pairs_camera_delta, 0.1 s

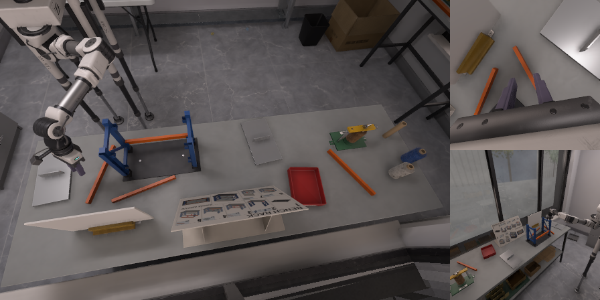R -605 85 841, -9 70 71, -90 -37 24, 33. Base. Camera 981, 5 -44 -90

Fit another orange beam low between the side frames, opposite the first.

position x=-9 y=+51 z=+28 rotation rx=-2.3 ry=-3.6 rz=-8.4 | base forward=+0 left=+0 turn_left=+0.0
